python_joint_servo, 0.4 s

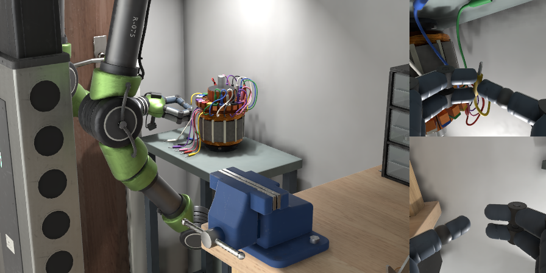R joints 4 -22 62 -141 -57 66, 391 -283 -1, 100 7 0, -7 100 1, 14, tips 0 -16 130, 12 15 131, -12 15 131. L joints 30 -15 82 -38 32 -75, 519 297 87, 87 -45 -18, 48 83 28, 0, tips 0 8 128, 12 -9 130, -12 -9 131. Torso joints 665. Base. Camera -619 -1354 672, 55 77 -32, 81 -59 -1
right.servo_j([0.077, -0.389, 1.084, -2.461, -0.991, 1.159])
right.gripper.move(0.014)
right.move_thumb(0.000, -0.016, 0.130)
right.move_index(0.012, 0.015, 0.131)
right.move_middle(-0.012, 0.015, 0.131)
left.servo_j([0.518, -0.260, 1.427, -0.665, 0.554, -1.301])
left.gripper.move(0.000)
left.move_thumb(0.000, 0.008, 0.128)
left.move_index(0.012, -0.009, 0.130)
left.move_middle(-0.012, -0.009, 0.131)
torso.move(0.665)
base.move(0.000, 0.000, 0.000)

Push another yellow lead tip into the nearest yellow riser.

left.servo_j([0.539, -0.267, 1.406, -0.720, 0.612, -0.812])
left.move_thumb(0.000, -0.005, 0.119)
left.move_index(0.012, 0.001, 0.124)
left.move_middle(-0.012, 0.001, 0.125)
